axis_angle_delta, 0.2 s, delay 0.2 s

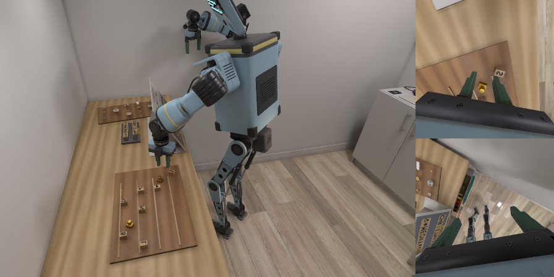R 480 -185 356, 0 0 -100, 0 -100 0, 110. L 64 562 69, 0 1 -100, -94 -33 0, 36. Base. Camera -643 1217 849, 48 -68 -56, -81 -59 2

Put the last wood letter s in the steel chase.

right position: 0.0 0.0 0.0; rotation: -0.59 -0.80 0.08 0.1
left position: -3.1 -1.5 -1.0; rotation: -0.16 0.05 -0.99 2.3
base: 0.0 0.0 0.0
